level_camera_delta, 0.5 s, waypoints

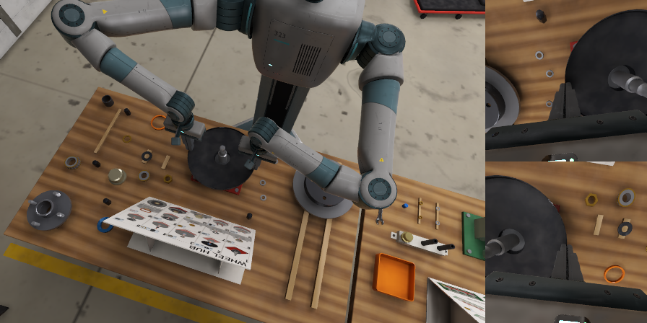R -142 952 466, 0 100 -1, -95 1 30, 2. L 105 953 392, 1 100 1, -95 1 30, 2. Base. Camera 1044, 6 92 39, 100 -6 0

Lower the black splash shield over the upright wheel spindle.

R503508498501498500498 L502507495499498500498 B500500500
